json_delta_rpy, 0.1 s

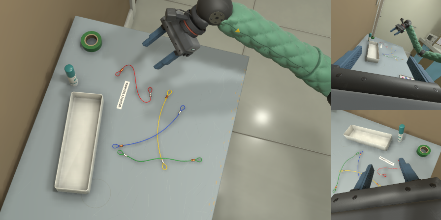R 786 -614 1027, 62 45 -64, 64 -76 9, 61. L 893 9 1098, -1 -100 -7, -99 0 14, 110. Camera 600 14 2251, 9 -37 -93, -97 -26 1

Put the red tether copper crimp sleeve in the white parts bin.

{"right": {"position": {"x": 17.4, "y": -3.7, "z": -14.8}, "rotation": {"roll": -1.0, "pitch": 2.3, "yaw": 3.0}, "grip": 0.51}}
